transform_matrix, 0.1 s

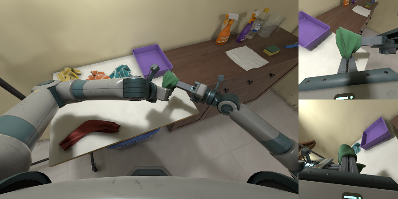R 539 -95 983, 56 82 -11, 36 -36 -86, 4. L 511 -94 928, 46 -54 -70, -54 -80 26, 5. Base. Head 0 56. Camera 126 -1 1444, 56 0 -83, 0 -100 0
right matrix: 0.746 0.361 0.560 0.539 -0.442 -0.360 0.821 -0.095 0.498 -0.860 -0.109 0.983; gripper: 0.004
left matrix: 0.705 -0.537 0.463 0.511 -0.258 -0.803 -0.538 -0.094 0.661 0.259 -0.704 0.928; gripper: 0.005
base: 0.000 0.000 0.000
head: 0.000 0.977

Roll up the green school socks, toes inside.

right matrix: 0.765 0.326 0.555 0.539 -0.457 -0.333 0.825 -0.095 0.454 -0.885 -0.105 0.983; gripper: 0.000
left matrix: 0.714 -0.534 0.453 0.510 -0.267 -0.806 -0.528 -0.094 0.647 0.256 -0.718 0.930; gripper: 0.000
head: 0.001 0.977
